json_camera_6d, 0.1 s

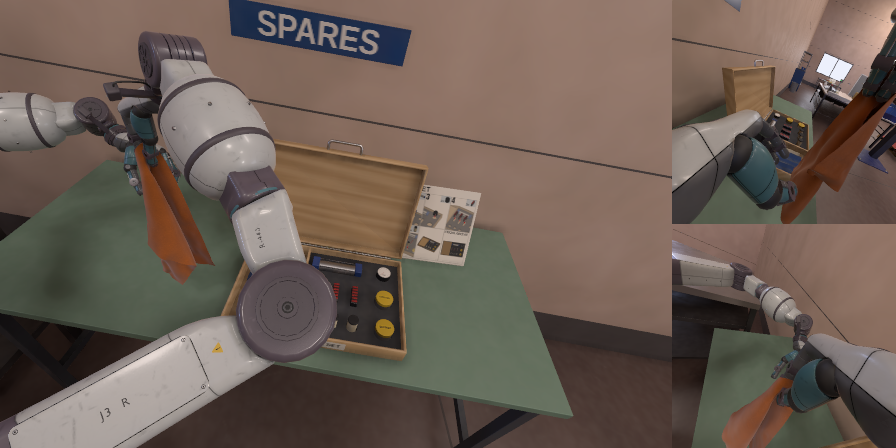R -406 -147 691, -18 77 62, -74 -52 42, 0, tips 20 51 154, 30 63 155, 8 61 154. L -505 -102 880, 21 97 -11, -92 15 -36, 40, tips 21 -28 153, 30 -88 154, 6 -88 155. Base. Camera 928, 13 -73 -67
{"right": {"position": [-0.406, -0.147, 0.691], "rotation": [-0.643, 0.380, -0.666, -0.743, -0.519, 0.422], "gripper": 0.000, "thumb": [0.020, 0.051, 0.154], "index": [0.030, 0.063, 0.155], "middle": [0.008, 0.061, 0.154]}, "left": {"position": [-0.505, -0.102, 0.880], "rotation": [0.332, -0.174, -0.927, -0.920, 0.155, -0.359], "gripper": 0.040, "thumb": [0.021, -0.028, 0.153], "index": [0.030, -0.088, 0.154], "middle": [0.006, -0.088, 0.155]}, "base": [0.000, 0.000, 0.000]}

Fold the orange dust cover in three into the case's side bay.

{"right": {"position": [-0.404, -0.146, 0.692], "rotation": [-0.642, 0.380, -0.667, -0.744, -0.518, 0.421], "gripper": 0.000, "thumb": [0.027, 0.092, 0.134], "index": [0.028, 0.036, 0.142], "middle": [0.007, 0.048, 0.148]}, "left": {"position": [-0.504, -0.102, 0.881], "rotation": [0.334, -0.175, -0.926, -0.920, 0.155, -0.361], "gripper": 0.040, "thumb": [0.022, -0.027, 0.153], "index": [0.030, -0.088, 0.155], "middle": [0.006, -0.088, 0.155]}, "base": [0.000, 0.000, 0.000]}
